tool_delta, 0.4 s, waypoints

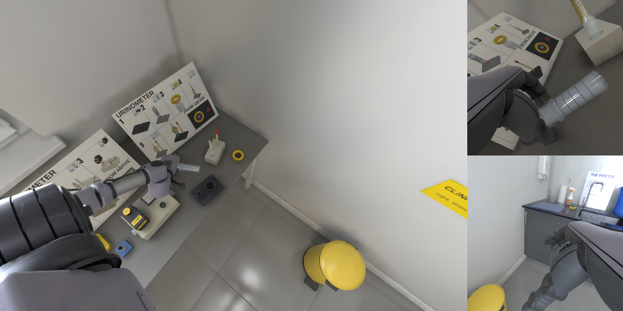R 302 709 -276, 40 84 36, 84 -19 -50, 96, tips 15 -12 123, 26 105 124, 5 106 125, -16 106 122, -40 102 103. L -260 936 408, -6 96 27, -12 26 -96, 47, tips 15 -14 125, 23 -76 126, 5 -76 126, -11 -40 66, -27 -38 59. Base. Head 49 64. Camera 966, 0 90 44, 100 0 0

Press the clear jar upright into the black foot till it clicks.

R500500500 L500501504500500500484t500493500i499511500m500510500r500500500l500500500 B500500500
